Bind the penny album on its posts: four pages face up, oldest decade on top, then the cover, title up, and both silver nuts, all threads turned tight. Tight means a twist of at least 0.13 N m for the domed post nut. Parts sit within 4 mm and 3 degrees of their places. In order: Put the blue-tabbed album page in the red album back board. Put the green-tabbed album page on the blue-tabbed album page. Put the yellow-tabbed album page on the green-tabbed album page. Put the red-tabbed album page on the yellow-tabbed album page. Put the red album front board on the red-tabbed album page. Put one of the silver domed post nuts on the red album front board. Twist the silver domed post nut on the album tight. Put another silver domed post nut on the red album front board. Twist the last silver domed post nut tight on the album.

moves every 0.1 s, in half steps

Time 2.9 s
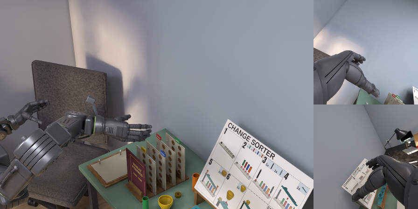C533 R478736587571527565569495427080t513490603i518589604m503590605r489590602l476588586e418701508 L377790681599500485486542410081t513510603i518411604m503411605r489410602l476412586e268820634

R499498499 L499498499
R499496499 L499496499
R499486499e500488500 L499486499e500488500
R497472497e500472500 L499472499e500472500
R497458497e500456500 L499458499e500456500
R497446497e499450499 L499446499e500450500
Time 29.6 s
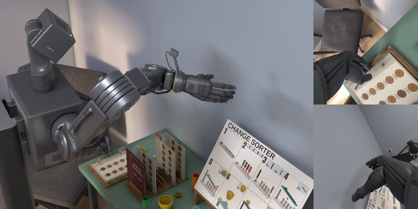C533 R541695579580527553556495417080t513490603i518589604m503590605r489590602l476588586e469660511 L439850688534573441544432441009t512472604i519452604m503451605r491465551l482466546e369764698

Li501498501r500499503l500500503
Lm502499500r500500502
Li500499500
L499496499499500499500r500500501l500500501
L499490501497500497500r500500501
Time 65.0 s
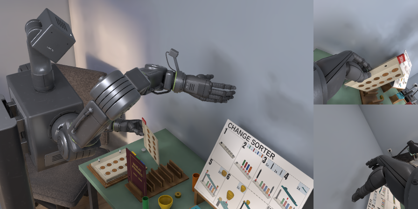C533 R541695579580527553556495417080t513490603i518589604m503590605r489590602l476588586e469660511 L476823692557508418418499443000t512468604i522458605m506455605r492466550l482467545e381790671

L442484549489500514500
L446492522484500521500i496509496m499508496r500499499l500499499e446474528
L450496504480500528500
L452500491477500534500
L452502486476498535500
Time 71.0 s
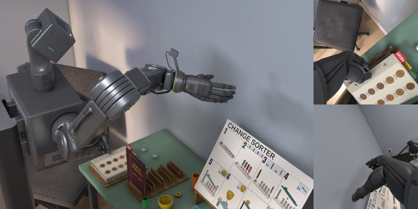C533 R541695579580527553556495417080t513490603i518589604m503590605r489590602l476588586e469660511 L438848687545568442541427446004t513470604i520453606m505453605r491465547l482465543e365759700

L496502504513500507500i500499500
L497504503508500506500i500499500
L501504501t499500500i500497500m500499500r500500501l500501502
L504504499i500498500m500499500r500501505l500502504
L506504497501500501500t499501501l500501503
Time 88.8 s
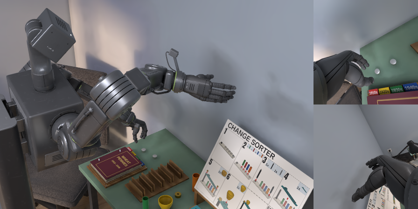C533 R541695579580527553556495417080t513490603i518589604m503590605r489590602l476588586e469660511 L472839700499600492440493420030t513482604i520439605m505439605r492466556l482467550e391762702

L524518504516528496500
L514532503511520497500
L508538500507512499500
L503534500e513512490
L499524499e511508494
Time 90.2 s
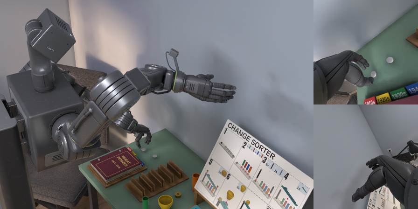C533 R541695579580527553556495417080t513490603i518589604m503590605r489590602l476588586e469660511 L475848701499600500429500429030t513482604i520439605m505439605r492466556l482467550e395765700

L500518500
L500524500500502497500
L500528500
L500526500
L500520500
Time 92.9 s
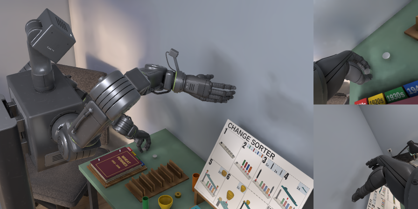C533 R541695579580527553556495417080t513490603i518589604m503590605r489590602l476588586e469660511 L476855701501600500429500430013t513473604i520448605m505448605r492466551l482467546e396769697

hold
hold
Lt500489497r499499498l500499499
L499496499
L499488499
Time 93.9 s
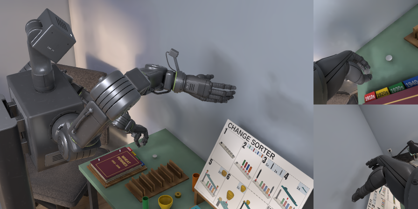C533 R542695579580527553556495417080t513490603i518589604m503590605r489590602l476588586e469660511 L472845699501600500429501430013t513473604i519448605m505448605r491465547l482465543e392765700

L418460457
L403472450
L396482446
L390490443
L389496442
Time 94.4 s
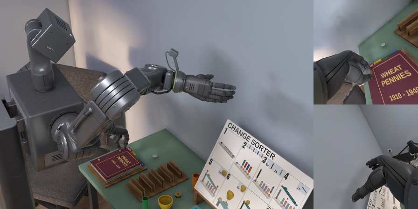C533 R541695579580527553556495417080t513490603i518589604m503590605r489590602l476588586e469660511 L453840690501600500429501430013t513473604i519448605m505448605r491465547l482465543e377759703

L394502444
L401508449e456484498
L417512456
L434512464
L456510476
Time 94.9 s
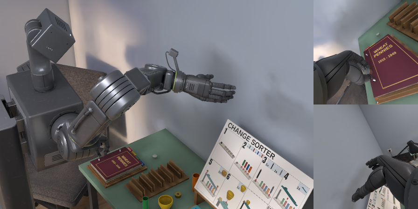C533 R541695579580527553556495417080t513490603i518589604m503590605r489590602l476588586e469660511 L431842678501600500429501430013t513473604i519448605m505448605r491465547l482465543e366756703

L473508484
L486506491
L494502497
hold
hold
Le508498503
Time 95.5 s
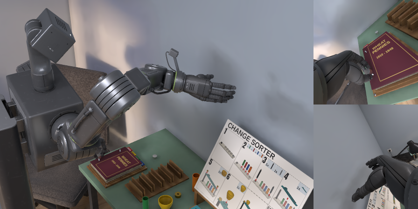C533 R541695579580527553556495417080t513490603i518589604m503590605r489590602l476588586e469660511 L429843677501600500429500430013t513473604i519448605m505448605r491465547l482465543e365756702

Le524492510
Le537486517
Le542482520
Le544482519
Le547482516
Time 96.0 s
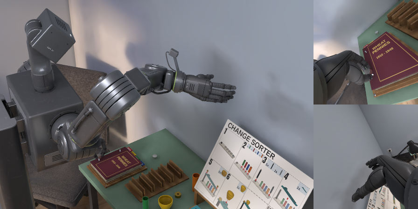C533 R542695579580527553556495417080t513490603i518589604m503590605r489590602l476588586e469660511 L429843677501600500429501430013t513473604i519448605m505448605r491465547l482465543e372753705

Le548482514
L499498499e549482513
Lt500490497m501506497r500499500
hold
hold
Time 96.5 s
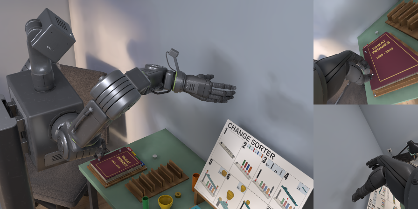C533 R542695579580527553556495417080t513490603i518589604m503590605r489590602l476588586e469660511 L429843677501600500429501430013t512473604i519448605m506448605r492464547l482465543e380750708

hold
L499500499501500501500
L499500499503500503500
L497500497506500503500
L499502496508500503500
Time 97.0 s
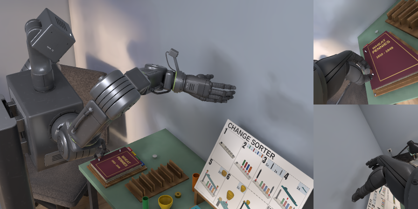C533 R541695579580527553556495417080t513490603i518589604m503590605r489590602l476588586e469660511 L429843677499600502429501430013t512473604i519448605m506448605r492464547l482465543e381751708

L497504494508500503500
L499504496508500503500e501518493
L500506497
L499508499
L499510499499500499500
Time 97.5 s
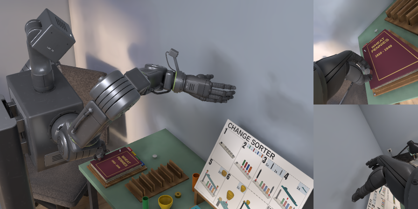C533 R541695579580527553556495417080t513490603i518589604m503590605r489590602l476588586e469660511 L429845677498600506429503430013t512473604i519448605m506448605r492464547l482465543e381754707

L497510500494500497500
L497508500492500497500
L499506501492500497500
L497504500493500499500
hold
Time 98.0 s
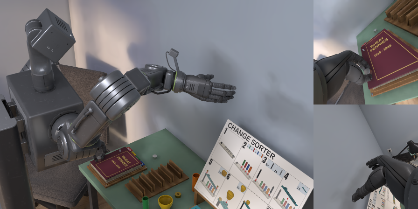C533 R541695579580527553556495417080t513490603i518589604m503590605r489590602l476588586e469660511 L429846677499600501429500430013t512473604i520448605m506448605r492464547l482465543e380753707

hold
L499500499t501489497i500504499m499506498
L499498499501500501500
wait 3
L499500499
hold
L497500500500498497500
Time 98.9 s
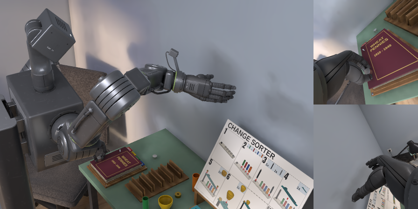C533 R541695579580527553556495417080t513490603i518589604m503590605r489590602l476588586e469660511 L429846677499600501429500430013t513473604i520448605m505448605r492464547l482465543e380753707

hold
hold
L499500499499500499500
hold
hold
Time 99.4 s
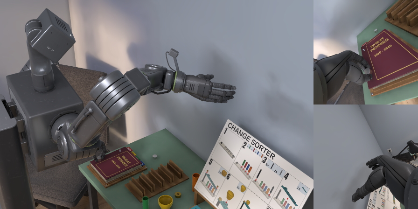C533 R541695579580527553556495417080t513490603i518589604m503590605r489590602l476588586e469660511 L429846677500600501429501429012t513473604i520448605m505448605r492464547l482465543e380753707

hold
L499500499500526500500t502485495i498508498m500508497
L499500499500556500500t502484494m500509496
L500500500500592500500t502483494i498509497
L499500499500614500500
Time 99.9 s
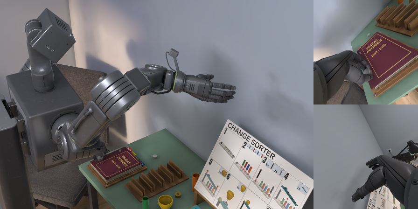C533 R541695579580527553556495417080t513490603i518589604m503590605r489590602l476588586e469660511 L429846677500600501412501452012t514473604i520449605m505448604r492464547l482465543e376749708

L499498499501626501500
L499498499501630501500
L499498499500630500500
L499498499500628500500
L499498499500628500500
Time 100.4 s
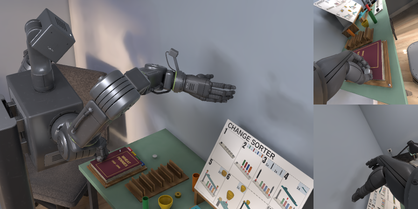C533 R541695580580527553556495417080t513490603i518589604m503590605r489590602l476588586e469660511 L429847677501600501411500546012t514473604i519449605m506449604r492464547l482465543e373741710

L499498499500630503500e537508503
L499498499500630503500
L497498497500630503500
L497498497501630501500
L497498497501630501500t500483494i499507498
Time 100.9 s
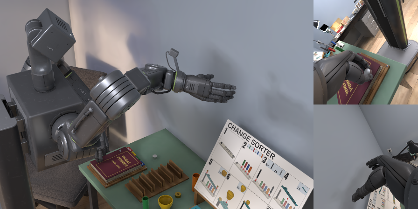C533 R542695580580527553556495417080t513490603i518589604m503590605r489590602l476588586e469660511 L429847677501600501491499600012t514473604i519449605m506449604r492464547l482465543e385744710

L497498497501632501500e599514489
L499498496500632503500
L499498496500630503500
L497498497503630503500e595502476
L496498496501630501500
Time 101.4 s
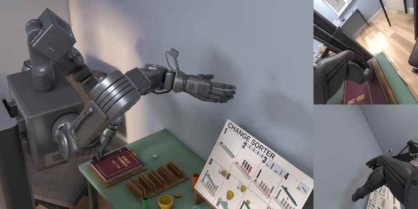C533 R542695579580527553556495417080t513490603i518589604m503590605r489590602l476588586e469660511 L429847677501600500579499561012t513473604i520449605m506449604r492464547l482465543e405747707

L496498496501628501500
L496500496501614501500m499507498
L496498496501588501500t500486495i499505498m499505498
L496498496501530501500t500495499i500502500m500502500
L496500496500472500500t500501500i500499500m501499500e494500503
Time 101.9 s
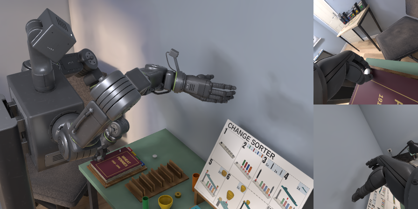C533 R542695579580527553556495417080t513490603i518589604m503590605r489590602l476588586e469660511 L429846677500600501599500490013t514474604i520449605m505449605r492464547l482465543e418746703

L496500496500420500500i500499500m501498500
L497500497499392499500t500501500i500498500m500498500
L497500500499376499500t500501500i500497500m500497500
L497498500499372499500t500503500i500496500m500497500
L497498500499370499500
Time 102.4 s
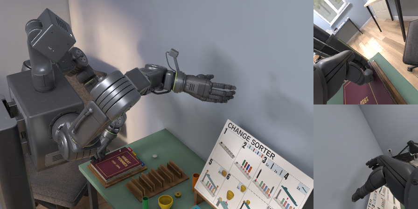C533 R542695579580527553556495417080t513490603i518589604m503590605r489590602l476588586e469660511 L429847677500600501579499562020t513478605i520446605m506445605r492464547l482465543e406747707

L499498499499370499500t500502499
L500500500499370499500i500499500m500499500r500502502l500501503e411488515
L500498500500370500500t500498500i500501500m500501500r500503503
L500498500500370497500r500501505l501502505
L499498501500374497500i500503500r500501507l501502505
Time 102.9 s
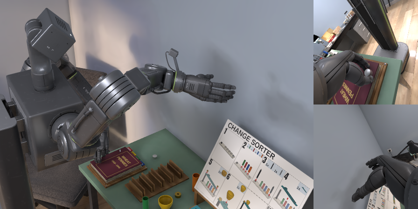C533 R541695579580527553556495417080t513490603i518589604m503590605r489590602l476588586e469660511 L429847677500600501492499600021t513478605i520444605m506445605r492466550l482466546e386744710

L497498500500388497500t499495500i500505500m500504501
L497498500499414499500t499495500i500505500r500500503
L499498499499468499500t500495500m500504500l500500501
L500498497500526500500t501496499i500502499m499502499
L500500497500578500500t501490497i499505498m499505497r500499498l500499499
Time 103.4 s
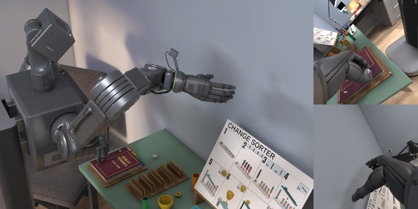C533 R541695579580527553556495417080t513490603i518589604m503590605r489590602l476588586e469660511 L429846677500600501448500585015t513475605i520448606m506447606r492466555l482468550e377743710

L500500497500608500500t502483494i499508497m499508496r500500497l501500498
L499498499500622500500
L500498497501628501500t500482494i499508498m500508497r500500498l501500498e593512495
L499498496501630501500r500500498l500500498
L499498496501630501500t499483494r500500498l500500498
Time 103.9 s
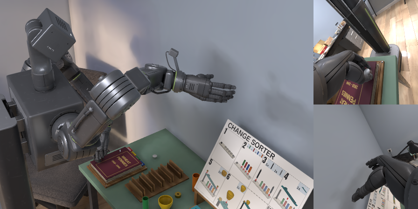C533 R541695580580527553556495417080t513490603i518589604m503590605r489590602l476588586e469660511 L429847677501600500524499597011t514473604i520451605m504449605r492466552l483467547e394746710

L499498496501630501500r500500498l500500498
L499498496501630501500e592502476
L499498496501630501500t498483494i498505498m500506498r500500498l500499498
L499498496501626501500
L497498494501612501500t497485495m501505498r500499498
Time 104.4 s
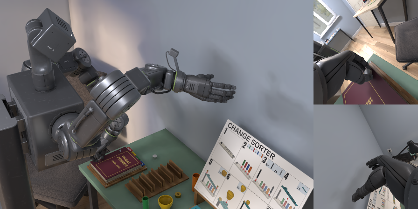C533 R542695580580527553556495417080t513490603i518589604m503590605r489590602l476588586e469660511 L429847677501600500597499524011t514474605i520450605m504449605r492466549l482466544e412747705

L497498494501586501500t498489496i499504498m500504498
L496498496501530501500t499496499i500502499m500501499r500500501
L496498496500474500500t500501500i501500500m499500500l500500501e493498504
L496498496500422500500t500501500i500499500m500499500
L497498497499392499500t500501500i500498500m500498500
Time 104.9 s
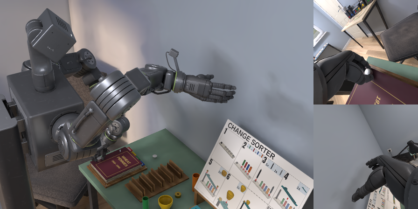C533 R542695579580527553556495417080t513490603i518589604m503590605r489590602l476588586e469660511 L429846677500600501600500510015t514476605i521449605m504449605r492466550l482466545e415746704

L499500499499376499500t500501500i499498500m500497500
L499500501499372499500t500503499i500494500m500495500r500500501
L499500501500372500500t499503499r500500503l500500501
L497498500500370500500i500496500m501497500r500500503
L497498500501370499500t499500500m501498500r500500503l500500501e411490515
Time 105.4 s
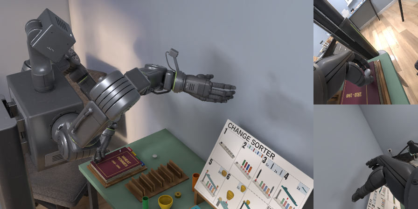C533 R541695579580527553556495417080t513490603i518589604m503590605r489590602l476588586e469660511 L429847677500600501549500587024t514480604i520443605m505444605r492466552l482466546e397747709

L499498501500370497500t499497500i500501500m501501500r500500504l500501504
L499498501500372497500t500495500i500502500r500500503
L499498501499374499500t500498500
L497498500499388499500t500496500i500504500m500504500
L499498499500412497500i500504500m500504500
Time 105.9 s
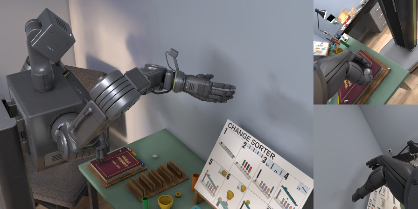C533 R541695579580527553556495417080t513490603i518589604m503590605r489590602l476588586e469660511 L429847677499600501457499590019t513476604i520445605m506445605r492466556l482467550e379744710

L499498499500470497500t500497500i500505500m500504500
L499498499500528497500t500497500m499500500
L499500499500578500500t500497499i499501499m500503499
L500500497500608500500t501490497i499504498m500506497r500500498l501500499e569512502
L500500497501622501500t501485495i499506498m500508497l501500498
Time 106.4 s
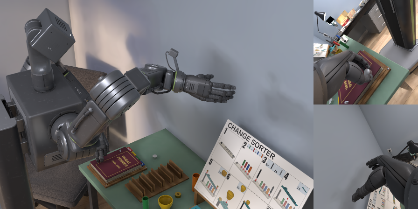C533 R541695580580527553556495417080t513490603i518589604m503590605r489590602l476588586e469660511 L429847677501600501476500597014t514474604i520448605m505447605r492466555l482467549e382745710

L500498497501628501500t500484494i499507498r500500497
L500498497501630501500l501500498
L500496497501630501500t499484494i499506498m499507497r500500498l500500498
L499498496501630501500r500500498
L499498496503630503500m500507497r499500498l500500498e595500476
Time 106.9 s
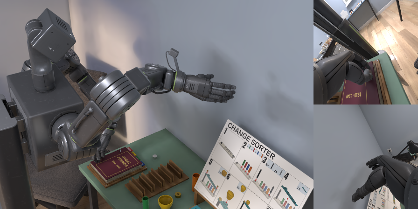C533 R542695580580527553556495417080t513490603i518589604m503590605r489590602l476588586e469660511 L429847677501600500567499574011t515473604i520450604m505449604r492466552l482467546e401747708

L499498496503630503500
L499496496501626501500t497484495r500500498l500499498
L499496496501612501500
L497498494501590501500t497488496i499503499m500504498l500500499
L496498496t499496499i500501500m500501500r499500500l500501500
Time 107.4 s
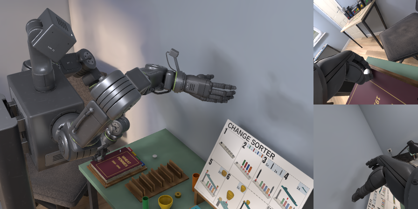C533 R542695579580527553556495417080t513490603i518589604m503590605r489590602l476588586e469660511 L429847677500600500600500495011t515474604i520450604m505449604r492466549l482466544e416747703

L496498496500518500500t500501500i500499500m500499500r499500501l500501501
L496498496500500500500t500501500m500499500
Lt499501500i500498500m500498500r500500501
Lt499501500i500498500m500497500
Lt499502499i500497500m500497500
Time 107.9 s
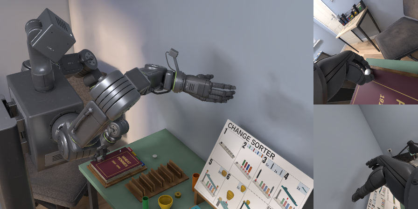C533 R541695579580527553556495417080t513490603i518589604m503590605r489590602l476588586e469660511 L429847677500600500599500487017t516477605i520448605m505447605r491467550l482467545e417747703

Lt499502499
L497498500500498500500t499501499
L499500501500484500500
L500502503500470500500i500499500m500499500r500500501l501500501
L500504503500468500500t499500500i500498500r500500502
